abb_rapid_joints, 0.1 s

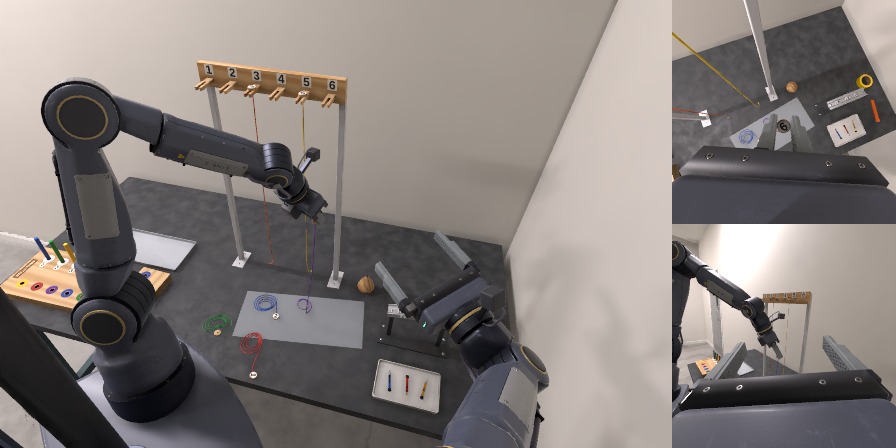R joints 30 28 25 100 72 78 45, 482 -99 547, 12 98 17, 98 -15 16, 110. L joints -29 15 -21 108 141 -37 43, 513 218 402, 50 10 -86, 19 -98 0, 19. Torso joints 589. Camera 92 -375 1001, 48 59 -65, 79 -61 3
T_ROB_R: MoveAbsJ [30.3,27.6,25.4,99.7,71.7,78.2,45.0], vmax, fine, tool0;
T_ROB_R: g_MoveTo 110.0;
T_ROB_L: MoveAbsJ [-28.8,14.9,-21.4,108.0,140.7,-36.6,42.8], vmax, fine, tool0;
T_ROB_L: g_MoveTo 18.9;
Set_torso [589.5];

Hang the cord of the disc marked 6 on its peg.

T_ROB_L: MoveAbsJ [-31.2,11.6,-19.9,102.4,141.1,-45.9,43.2], vmax, fine, tool0;
T_ROB_L: g_MoveTo 14.1;
